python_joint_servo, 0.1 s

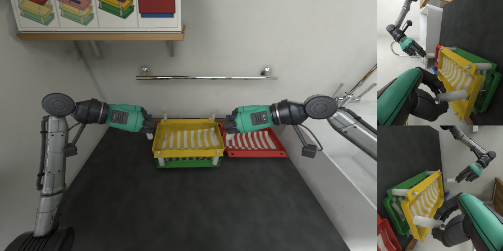R joints 36 62 -21 123 92 -58 -81, 494 -157 196, 66 17 -73, -26 97 0, 15, tips 15 31 124, 23 60 125, 6 61 126, -10 43 56, -22 42 51. L joints 28 20 3 123 67 -96 -87, 494 153 198, 65 -18 -74, 25 97 -1, 15, tips 15 -32 124, 24 -62 125, 7 -62 125, -10 -42 56, -22 -41 51. Torso joints 200. Base. Head 0 33. Camera 167 0 512, 73 0 -68, 0 -100 0
right.servo_j([0.621, 1.081, -0.372, 2.142, 1.610, -1.018, -1.420])
right.gripper.move(0.015)
right.move_thumb(0.015, 0.031, 0.124)
right.move_index(0.023, 0.060, 0.125)
right.move_middle(0.006, 0.061, 0.126)
right.move_ring(-0.010, 0.043, 0.056)
right.move_little(-0.022, 0.042, 0.051)
left.servo_j([0.487, 0.342, 0.059, 2.140, 1.170, -1.678, -1.519])
left.gripper.move(0.015)
left.move_thumb(0.015, -0.032, 0.124)
left.move_index(0.024, -0.062, 0.125)
left.move_middle(0.007, -0.062, 0.125)
left.move_ring(-0.010, -0.042, 0.056)
left.move_little(-0.022, -0.041, 0.051)
torso.move(0.200)
base.move(0.000, 0.000, 0.000)
head.move(0.001, 0.574)

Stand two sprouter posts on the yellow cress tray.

right.servo_j([0.607, 1.116, -0.387, 2.218, 1.618, -0.993, -1.387])
right.gripper.move(0.000)
right.move_thumb(0.015, 0.041, 0.121)
right.move_index(0.023, 0.055, 0.124)
right.move_middle(0.007, 0.055, 0.124)
right.move_ring(-0.010, 0.044, 0.056)
right.move_little(-0.021, 0.041, 0.051)
left.servo_j([0.446, 0.335, 0.047, 2.219, 1.187, -1.694, -1.497])
left.gripper.move(0.000)
left.move_thumb(0.016, -0.041, 0.122)
left.move_index(0.023, -0.058, 0.124)
left.move_middle(0.006, -0.057, 0.123)
left.move_little(-0.021, -0.040, 0.052)
